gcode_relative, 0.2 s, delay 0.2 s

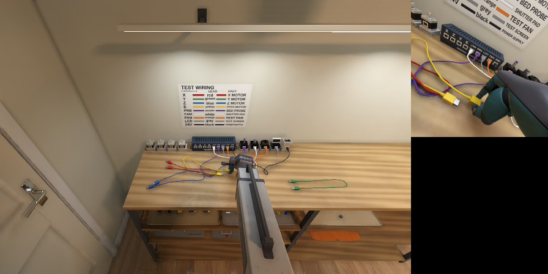R 655 -195 883, 6 16 -99, 92 -40 0, 0, tips 15 35 122, 16 62 122, 7 32 71, -8 29 65, -17 31 57. Base. Camera 35 145 1704, 74 -23 -64, -30 -95 0

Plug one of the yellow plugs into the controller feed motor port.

G91 G1 X0.9 Y-7.5 Z0.4 A-0.1 B-0.1 C12.9 S0.4
M100 (thumb) -0.1 2.2 -1.0
M100 (index) -0.3 -2.0 -1.1
